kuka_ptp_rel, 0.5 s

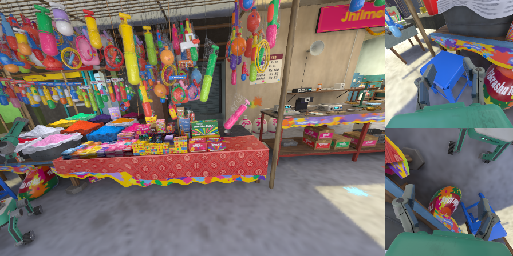R joints 129 20 32 131 99 37 -93, 351 -192 111, 0 0 -100, 0 100 0, 116. L joints 85 46 56 109 -16 65 120, 625 285 101, 97 0 -26, 0 -100 0, 58. Torso joints 146. Base. Camera -2135 -958 829, 73 -61 -31, -66 -75 -8

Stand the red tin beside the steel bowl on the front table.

R: PTP_REL {A1 0.83, A2 0.49, A3 0.47, A4 0.26, A5 1.19, A6 0.67, A7 -0.88}
L: PTP_REL {A1 0.77, A2 0.34, A3 -0.02, A4 0.72, A5 0.61, A6 0.03, A7 -0.48}
SET_torso({t1 -37.7})
